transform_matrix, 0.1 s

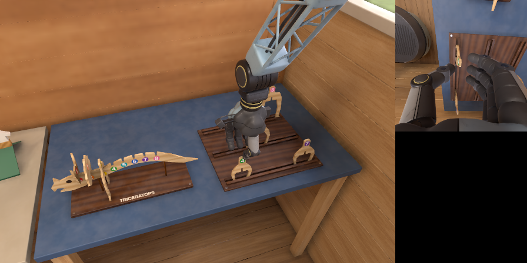R 697 124 143, 3 0 -100, 99 12 3, 26, tips 0 -26 176, 30 23 178, 0 23 178, -30 24 178. Camera 125 372 778, 72 -13 -68, -18 -98 -1
matrix: -0.121 0.992 0.029 0.697 0.993 0.121 -0.003 0.124 -0.006 0.029 -1.000 0.143; gripper: 0.026; thumb: 0.000 -0.026 0.176; index: 0.030 0.023 0.178; middle: 0.000 0.023 0.178; ring: -0.030 0.024 0.178

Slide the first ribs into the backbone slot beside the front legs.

matrix: -0.121 0.992 0.038 0.697 0.993 0.121 0.006 0.123 0.001 0.039 -0.999 0.137; gripper: 0.021; thumb: 0.000 -0.022 0.176; index: 0.030 0.019 0.178; middle: 0.000 0.019 0.178; ring: -0.030 0.020 0.178
